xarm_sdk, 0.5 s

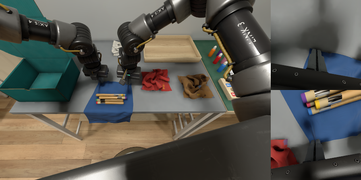R 515 -75 19, 14 5 -99, 30 95 9, 2. L 566 73 18, 15 -2 -99, -30 -95 -3, 2. Base. Head -14 55. Camera 120 -17 514, 56 -14 -82, -24 -97 0
right.set_servo_cartesian([515.2, -74.8, 18.6, 175.1, 6.7, 161.9])
right.set_gripper_position(18)
left.set_servo_cartesian([566.3, 73.3, 17.6, -178.3, -8.4, -17.8])
left.set_gripper_position(17)
base.move(0.0, 0.0, 0.0)
head.move(-14.0, 55.1)

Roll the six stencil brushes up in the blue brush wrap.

right.set_servo_cartesian([545.7, -91.1, 21.8, 167.2, 13.9, 159.9])
right.set_gripper_position(29)
left.set_servo_cartesian([600.3, 56.9, 21.3, -173.9, -13.4, -20.0])
left.set_gripper_position(28)
